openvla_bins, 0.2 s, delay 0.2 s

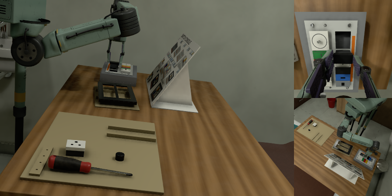R -155 -188 1752, -14 95 29, -99 -13 -7, 44. Base. Camera 454, 14 -95 -29

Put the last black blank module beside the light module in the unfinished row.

128 133 129 128 128 128 70 128 128 128
